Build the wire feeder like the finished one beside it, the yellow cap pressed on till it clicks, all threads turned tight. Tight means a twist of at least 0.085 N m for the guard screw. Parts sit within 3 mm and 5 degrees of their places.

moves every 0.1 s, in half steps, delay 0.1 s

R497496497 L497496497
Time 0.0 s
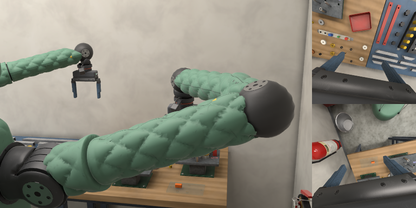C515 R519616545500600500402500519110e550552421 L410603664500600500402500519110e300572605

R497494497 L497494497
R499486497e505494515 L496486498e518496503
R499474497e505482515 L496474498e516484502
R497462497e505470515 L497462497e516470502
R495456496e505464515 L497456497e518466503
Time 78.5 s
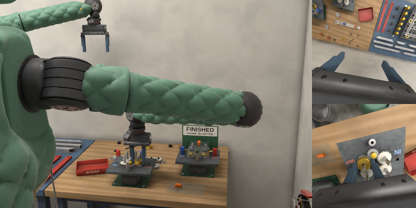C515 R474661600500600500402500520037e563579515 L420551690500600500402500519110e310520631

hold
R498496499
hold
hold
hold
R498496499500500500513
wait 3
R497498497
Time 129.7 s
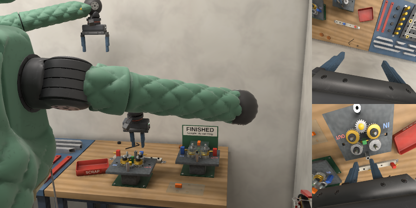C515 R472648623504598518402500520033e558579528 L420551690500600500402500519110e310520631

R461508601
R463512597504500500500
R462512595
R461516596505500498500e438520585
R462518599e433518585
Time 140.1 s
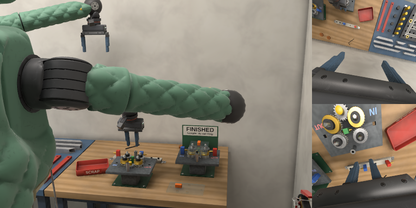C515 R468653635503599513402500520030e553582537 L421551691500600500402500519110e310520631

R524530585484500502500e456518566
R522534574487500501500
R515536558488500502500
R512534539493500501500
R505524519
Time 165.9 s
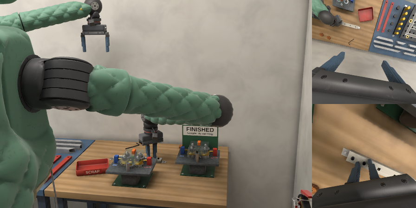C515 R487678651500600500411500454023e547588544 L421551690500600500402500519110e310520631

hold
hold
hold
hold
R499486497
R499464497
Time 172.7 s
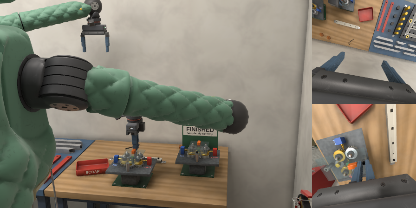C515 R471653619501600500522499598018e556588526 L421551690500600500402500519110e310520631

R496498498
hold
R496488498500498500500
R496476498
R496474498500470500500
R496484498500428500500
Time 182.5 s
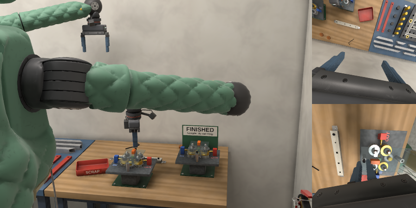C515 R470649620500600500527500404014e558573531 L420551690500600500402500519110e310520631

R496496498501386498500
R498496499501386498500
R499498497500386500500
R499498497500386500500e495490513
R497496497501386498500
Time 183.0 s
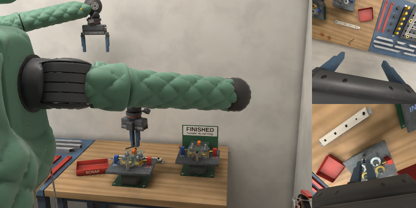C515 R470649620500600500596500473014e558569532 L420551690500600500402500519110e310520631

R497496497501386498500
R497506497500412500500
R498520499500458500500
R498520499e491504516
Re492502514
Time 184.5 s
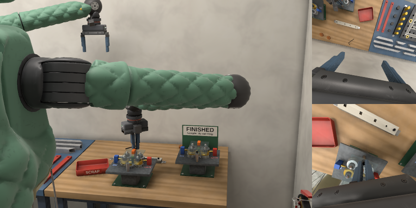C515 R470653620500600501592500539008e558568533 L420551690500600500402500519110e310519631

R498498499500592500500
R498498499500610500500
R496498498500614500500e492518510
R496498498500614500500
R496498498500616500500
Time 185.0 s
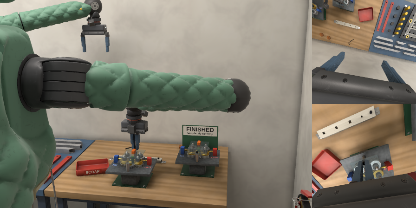C515 R470653620500600501586500450008e558572532 L421551690500600500402500519110e310520631

R498498499500614500500e493520506
R498498499500614500500
R498498499500614500500
R498498499502614501500e491520507
R496498498502614501500
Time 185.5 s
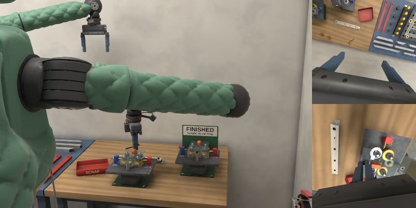C515 R470653620500600500501500400008e557576531 L420551690500600500402500519110e310520631

R496498498502612501500 L497498497
R498498499499614502500e491522505
R498498499499614502500
R498498499502614501500
R498498499502614501500e492520503
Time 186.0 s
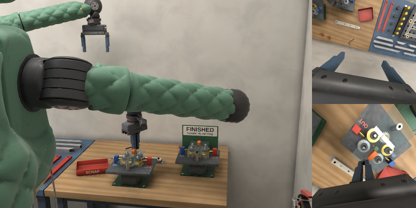C515 R470653620500600500415500447008e557581529 L420551690500600500402500519110e310520631

R499498497500614500500
R499498497500612500500
R499498497500614500500
R499498497500614500500e492522503
R499498497502614501500
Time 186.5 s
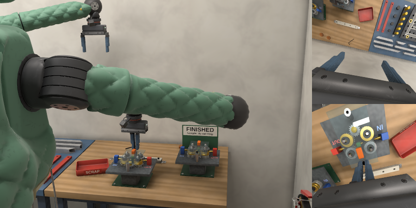C515 R470653620500600500411500545008e556585528 L420551690500600500402500519110e310520631

R499498497502614501500
R499498497500614500500e491522505
R499498497500614500500
R499498497500614500500
R499498497500602500500e490522503
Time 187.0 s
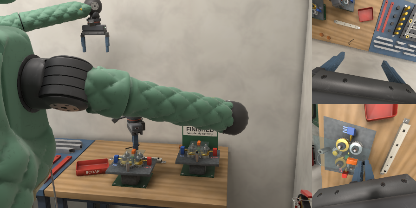C515 R470653620500600500493500600008e555590526 L420551690500600500402500519110e310520631

R499498497500564500500
hold
hold
hold
R498496499500500500500
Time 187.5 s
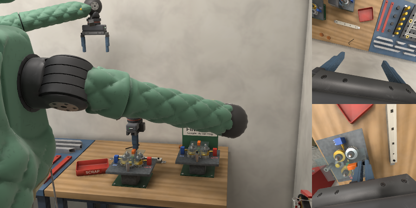C515 R470653620500600500521500598008e555591526 L420551690500600500402500519110e310520631

hold
hold
hold
R499496497500498500510
R499496497500498500507
hold
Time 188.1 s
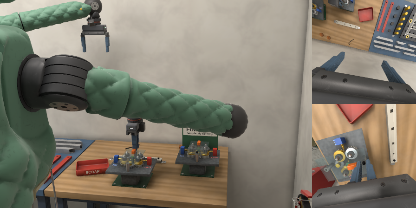C515 R471653619500600500521500598018e555591525 L421551690500600500402500519110e310520631

R496498498
R496496498
R496484498
R496470498501494498500
R496474498501458498500
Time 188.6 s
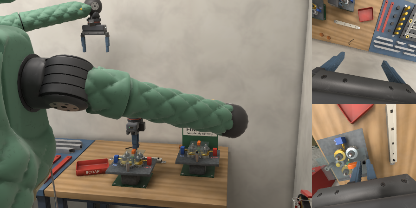C515 R470650619500600500520500598015e555591526 L421551690500600500402500519110e310520631

R496488498501416498500
R498496499500392500500e498484514
R498498499500386500500
R498496499500386500500
R497498497500386500500e498484516
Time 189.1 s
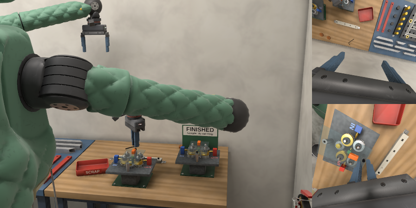C515 R470650620500600501436500577015e556586527 L421551690500600500402500519110e310520631

R496496498501386498500
R497496497501386498500
R497496497499384497500
R499496497498386499500e495486517
R498496499500386500500
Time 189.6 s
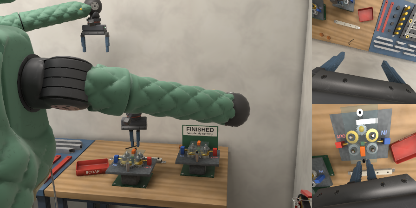C515 R470649620500600500401500484015e557581529 L420551690500600500402500519110e310520631

R498496499500386500500
R496498498501384498500e496488516
R496496498501388498500
R496496498500384500500
R497496497498384499500
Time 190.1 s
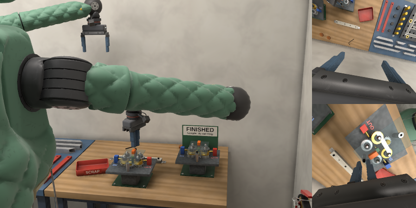C515 R470649620500600500462500407015e557577530 L421551690500600500402500519110e310520631

R499496497501386498500e496486516
R499498497501386498500
R498496499500384500500
R496498498500386500500
R496496498500388500500e497488514
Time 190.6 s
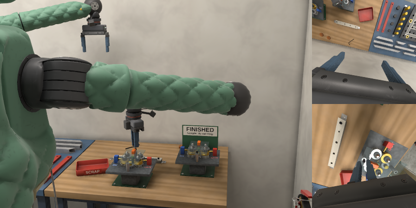C515 R470649620500600500560500420015e558574531 L421551690500600500402500519110e310520631

R499496497501386498500
R499496497501384498500
R497498497501384498500
R497496497500386500500e494490515
R499498497500392500500
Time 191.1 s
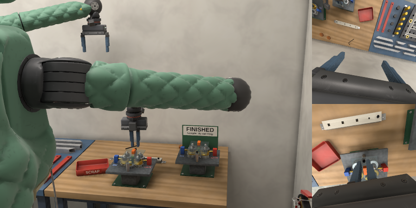C515 R470649619500600501600500509015e558570532 L421551690500600500402500519110e310520631

R498510499500428500500
R498522499500468500500
R496520498
hold
hold
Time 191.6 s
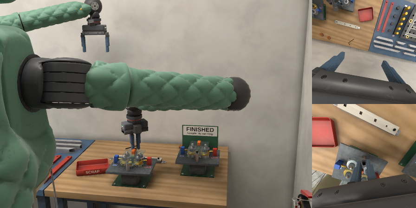C515 R470653620500600501591500541015e558570532 L421551690500600500402500519110e310520631

hold
R499496497501500498485
hold
hold
hold
R498498499500520500500
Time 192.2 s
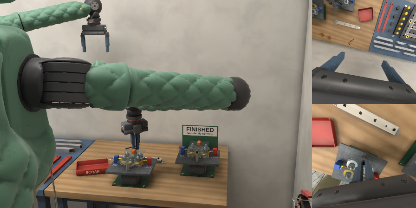C515 R470653619500600501591499541008e558570532 L420551690500600500402500519110e310520631

R498498499500564500500e494508510
R498498499500598500500
R498498499500612500500
R498498499500614500500
R498498499502616501500e494518504
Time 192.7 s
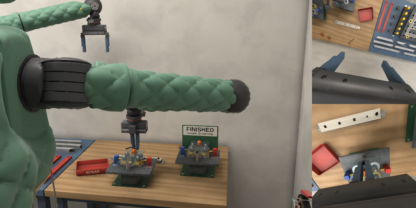C515 R470653619500600500593500463008e558573532 L420551690500600500402500519110e310520631

R498498499502616501500
R498498499500614500500
R498498499500616500500e493520506
R498498499500614500500
R498498499500614500500
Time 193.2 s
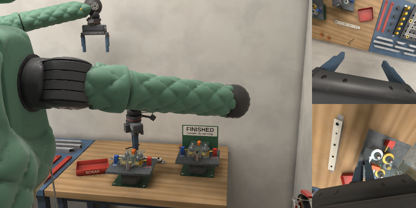C515 R470653620500600500517500401008e557577530 L420551690500600500402500519110e310520631

R498498499502616501500
R498498499502616501500e492520503
R499498497502616501500
R499498497500616500500
R497498497500616500500e491524505
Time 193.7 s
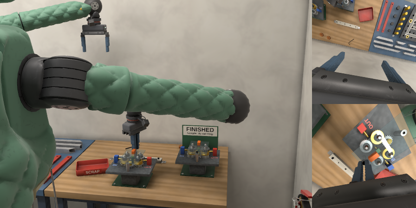C515 R470653620500600501424501435008e557581529 L420551690500600500402500519110e310520631

R497498497500614500500
R497498497500612500500
R497498497501614503500e493520501
R497498497501616503500
R497498497500614500500
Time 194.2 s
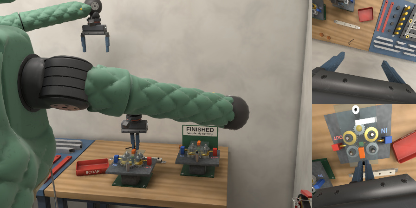C515 R470653620500600501405500532008e556586527 L421551690500600500402500519110e310520631

R497498497500614500500
R497498497499616502500e490524504
R496498498499616502500
R496498498500612500500
R496498498502612501500e488526504
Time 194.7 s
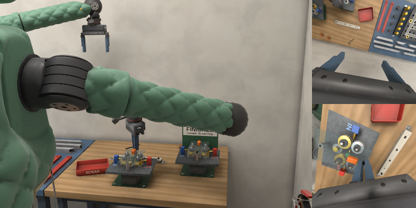C515 R470653620500600500478500598008e555591526 L421551690500600500402500519110e310520631

R496498498502594501500
R496498498500552500500
R496498498500516500500
hold
hold
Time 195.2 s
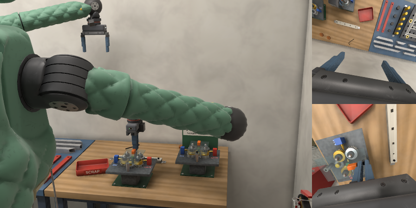C515 R470653620500600500522500598008e554594525 L421551690500600500402500519110e310520631

R496498498500498500510
R496498498500498500507
hold
hold
R499488497
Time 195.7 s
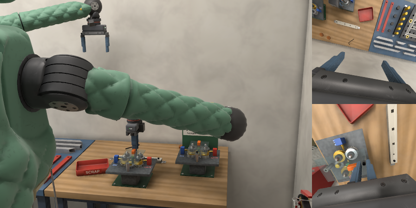C515 R470653620500600500521500598015e554594525 L420551690500600500402500519110e310520631

R499474497
R499470497500480500500
R498478499500436500500e501484513
R496492498500402500500e500482515
R498496499500388500500e500480515
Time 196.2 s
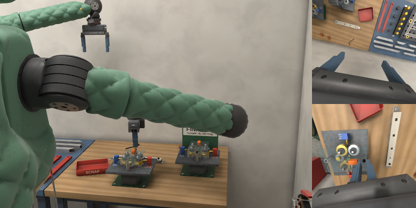C515 R470649620500600500482500598015e555590526 L420551690500600500402500519110e310520631

R496498498500386500500
R499498497501384498500
R497496497501386498500
R496496498500386500500e498484516
R496496498500384500500
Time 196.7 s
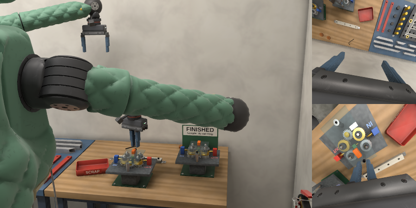C515 R470649620500600501407500536015e556585527 L421551690500600500402500519110e310520631

R498498499499384497500
R498496499501384498500
R496496498500386500500e496486516
R497496497500386500500
R497496497501386498500
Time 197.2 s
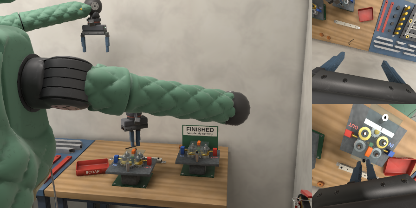C515 R470649620500600501422500438015e557580529 L421551690500600500402500519110e310519631

R497498497501386498500
R498496499501384498500e494484519
R498496499498388499500
R499496497498386499500
R497498497501384498500
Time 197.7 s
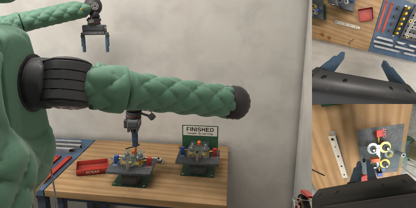C515 R470649620500600500511500401015e557576530 L420551690500600500402500519110e310520631

R497498497501384498500e497488514
R498496499500384500500
R498494499500384500500
R499496497500388500500
R497496497501384498500e496486516
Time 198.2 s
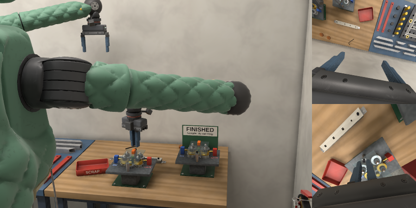C515 R470649620500600500591500458015e558573531 L421551690500600500402500519110e310520631

R497498497501384498500
R496496498500384500500
R498504499500406500500
R499518497500448500500
R499524497
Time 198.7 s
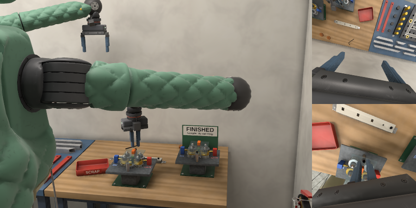C515 R470651619500600501592500540015e558570532 L420551690500600500402500519110e310520631

R496514498
R496502498
hold
hold
R499496497501500498485
hold
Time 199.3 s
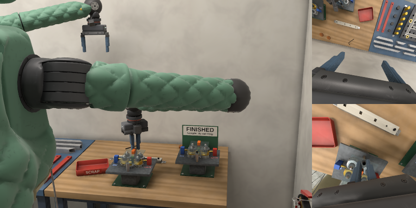C515 R470653619500600501591500541015e558571532 L420551690500600500402500519110e310520631

R496498498500500500500
hold
hold
hold
R498498499500520500500
R498498499500564500500e494508509
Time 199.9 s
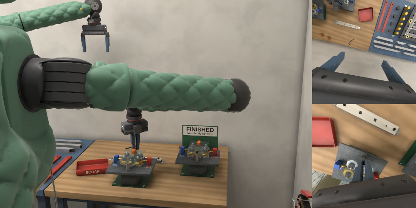C515 R470653619500600500592500540008e558572532 L421551690500600500402500519110e310520631

R497498501500598500500
R497498501500612500500
R497498501502614501500
R497498501502616501500e494518504
R497498501502618501500
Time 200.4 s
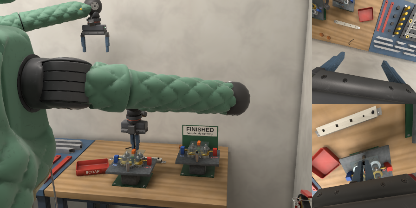C515 R470653619500600500589500454008e557575531 L421551690500600500402500519110e310520631

R500498500502614501500
R500498500502614501500
R500498500500614500500e493516506
R498498499500616500500
R498498499500618500500
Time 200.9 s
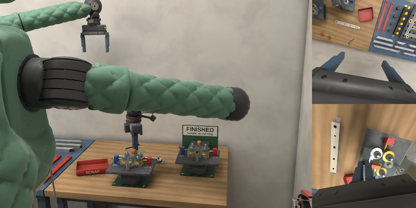C515 R470653620500600500507500400008e557579530 L420551690500600500402500519110e310520631

R498498499500616500500
R499498497500614500500
R499498497500616500500e492520503
R499498497500616500500
R499498497500614500500
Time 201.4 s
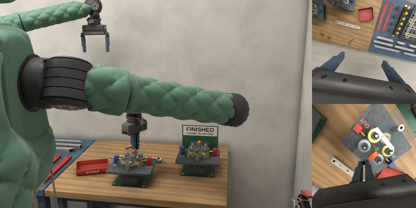C515 R470653620500600500417500444008e556583528 L420551690500600500402500519110e310519631

R497498497502614501500e492522503
R497498497502616501500
R497498497500612500500
R497498497499614502500
R497498497499616502500e490524503
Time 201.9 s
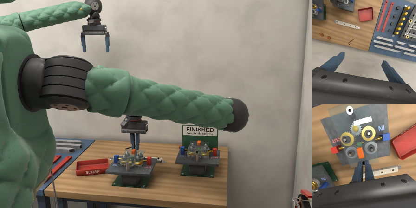C515 R470653620501600501409500541008e555589527 L421551690500600500402500519110e310520631

R497498497500614500500
R497498497500614500500
R495498496500614500500e490526503
R496498498502614501500
R496498498502592501500
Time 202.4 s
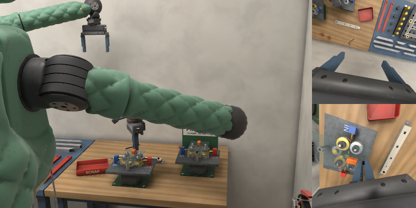C515 R471653620501600500488500599008e554594525 L421551690500600500402500519110e310520631

R496498498502552501500
hold
hold
hold
R496498498500500500510
R496498498500500500507
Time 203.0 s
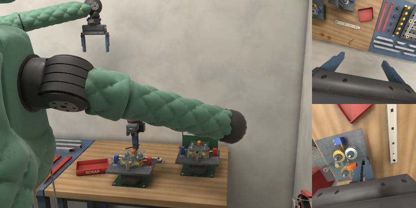C515 R471653620501600501521499598008e554596525 L421551690500600500402500519110e310520631

hold
hold
R498492499
R499484497
R499480497
